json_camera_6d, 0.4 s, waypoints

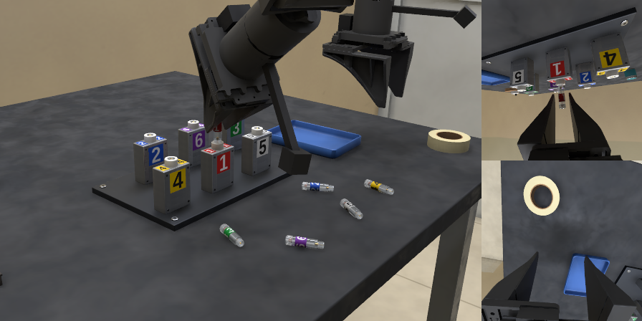R 231 -101 867, -4 93 37, -55 29 -78, 75. L -26 -44 672, -47 30 83, -83 19 -53, 23. Camera 295, 2 -93 -36
{"right": {"position": [0.231, -0.101, 0.867], "rotation": [0.834, 0.232, -0.501, -0.551, 0.291, -0.782], "gripper": 0.075}, "left": {"position": [-0.026, -0.044, 0.672], "rotation": [0.313, 0.936, -0.161, -0.828, 0.185, -0.530], "gripper": 0.023}}

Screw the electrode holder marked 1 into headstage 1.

{"right": {"position": [0.231, -0.101, 0.867], "rotation": [0.834, 0.232, -0.501, -0.551, 0.291, -0.782], "gripper": 0.075}, "left": {"position": [-0.026, -0.050, 0.676], "rotation": [0.563, 0.799, 0.212, -0.161, 0.358, -0.920], "gripper": 0.022}}
